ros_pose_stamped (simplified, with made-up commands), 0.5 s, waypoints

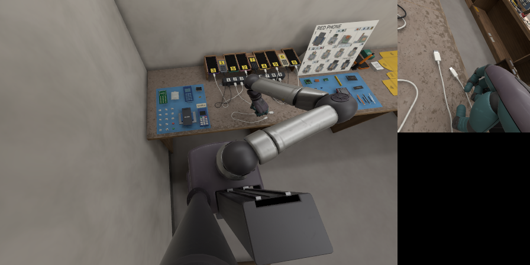R 376 -280 45, 0 0 -100, -71 -71 0, 14, tips 18 26 106, 17 68 108, 6 43 74, -10 40 66, -21 39 60. Base. Camera -3 144 793, 36 -5 -93, -13 -99 0
pose: {position: {x: 0.3762, y: -0.2796, z: 0.0451}, orientation: {x: -0.924, y: 0.382, z: 0.000, w: 0.002}}
gripper: {position: 0.0142}
thumb: {thumb_x: 0.0177, thumb_y: 0.0263, thumb_z: 0.1065}
index: {index_x: 0.0174, index_y: 0.0676, index_z: 0.1081}
middle: {middle_x: 0.0063, middle_y: 0.0434, middle_z: 0.0740}
ring: {ring_x: -0.0097, ring_y: 0.0400, ring_z: 0.0661}
little: {little_x: -0.0214, little_y: 0.0387, little_z: 0.0596}
base: {forward: 0.0000, left: 0.0000, turn_left: 0.000}

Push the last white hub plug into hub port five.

pose: {position: {x: 0.3795, y: -0.3479, z: 0.0461}, orientation: {x: -0.737, y: 0.676, z: 0.001, w: 0.002}}
gripper: {position: 0.0140}
thumb: {thumb_x: 0.0176, thumb_y: 0.0261, thumb_z: 0.1065}
index: {index_x: 0.0174, index_y: 0.0677, index_z: 0.1081}
middle: {middle_x: 0.0063, middle_y: 0.0430, middle_z: 0.0735}
ring: {ring_x: -0.0098, ring_y: 0.0400, ring_z: 0.0661}
little: {little_x: -0.0207, little_y: 0.0386, little_z: 0.0595}
base: {forward: 0.0000, left: -0.0002, turn_left: 0.000}
